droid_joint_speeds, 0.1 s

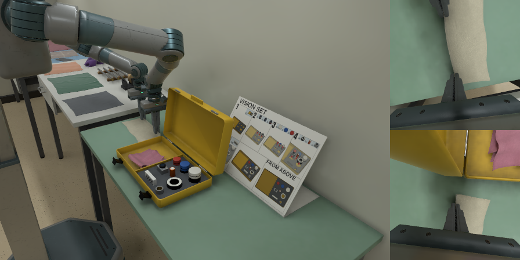R joints 77 13 -126 87 -104 52 0, 547 -56 21, 0 0 -100, -99 11 0, 2. L joints 54 27 -86 88 58 -77 -32, 564 124 20, 0 0 -100, -99 11 0, 2. Torso joints 912. Base. Camera -88 -1262 743, 52 72 -47, 81 -58 1

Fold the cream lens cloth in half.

[-0.01, -0.01, 0.01, -0.03, 0.01, 0.00, -0.03, 1.00, 0.00, 0.00, 0.00, -0.01, 0.00, 0.00, 0.00, 0.96, 0.000, 0.000, 0.000, 0.00]
